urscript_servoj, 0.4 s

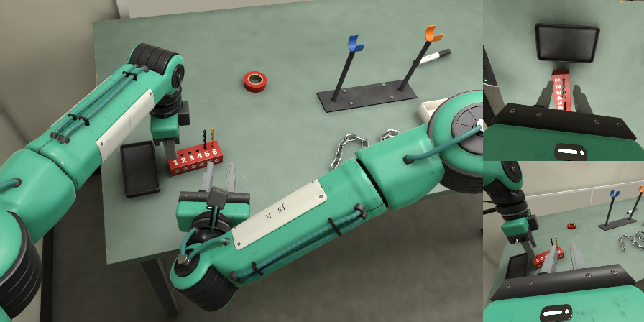R joints 96 -6 -119 95 30 -106 121, 636 63 160, 92 -32 -24, -30 -95 10, 26. L joints 89 16 -101 53 97 -80 119, 768 139 79, -1 -2 -100, 99 -13 -1, 40. Torso joints 651. Camera 303 147 715, 52 -19 -83, -25 -97 6
servoj([1.6763, -0.0962, -2.0709, 1.6610, 0.5231, -1.8424, 2.1066]) # right
rq_move(195) # right
servoj([1.5539, 0.2851, -1.7623, 0.9283, 1.6992, -1.3957, 2.0741]) # left
rq_move(162) # left
set_torso([0.651])

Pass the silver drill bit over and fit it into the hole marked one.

servoj([1.6763, -0.0961, -2.0708, 1.6618, 0.5231, -1.8430, 2.1071]) # right
servoj([1.6075, 0.2936, -1.7287, 0.9457, 1.7082, -1.4631, 2.0832]) # left
